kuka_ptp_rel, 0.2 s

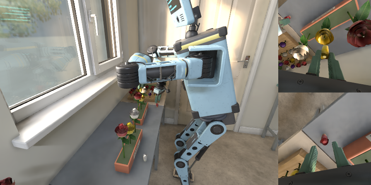R joints 111 19 -131 133 -125 69 -33, 285 -119 65, 16 -8 -98, 39 92 -1, 35. L joints 106 33 -88 130 72 -80 57, 382 50 243, 25 -23 -94, 66 75 0, 17. Torso joints 465. Base. Camera 135 946 590, 26 -89 -39, -96 -27 -3

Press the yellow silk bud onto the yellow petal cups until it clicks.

R: PTP_REL {A1 0.00, A2 0.06, A3 -0.04, A4 0.02, A5 -0.05, A6 -0.03, A7 -0.02}
L: PTP_REL {A1 -1.30, A2 -1.59, A3 -1.09, A4 -1.21, A5 -2.09, A6 0.47, A7 0.56}
L: GRIP(7.7)
